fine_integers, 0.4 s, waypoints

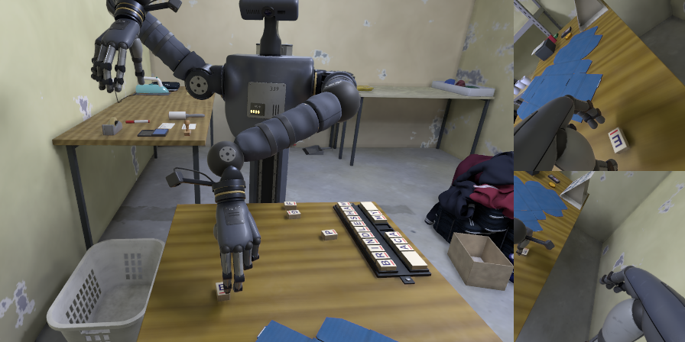R 478 -274 366, 0 0 -100, 100 0 0, 96, tips 15 -12 123, 21 106 124, 4 106 125, -13 107 122, -28 104 102. L 690 1 48, 0 0 -100, -92 -40 0, 54, tips 15 -12 125, 24 -81 126, 7 -81 126, -10 -40 66, -21 -39 59. Base. Camera 1180 111 465, -92 -12 -38, -14 99 3
47816,-27434,36650,22204,22223,9,9600,1496,-1204,12306,2111,10564,12424,395,10632,12533,-1254,10668,12163,-2814,10435,10223,68982,98,4781,26286,-17188,-42,5404,1523,-1203,12454,2396,-8113,12560,681,-8102,12572,-964,-4031,6614,-2138,-3935,5921,0,0,0

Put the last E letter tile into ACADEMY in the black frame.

47802,-27283,36659,22209,22223,5,9600,1492,-1200,12307,2112,10562,12425,393,10631,12533,-1256,10666,12164,-2816,10434,10224,69580,-876,3975,25955,-17680,-30,5408,1531,-1175,12454,2394,-8132,12561,680,-8086,12569,-967,-4030,6537,-2135,-3939,5903,-31,0,2
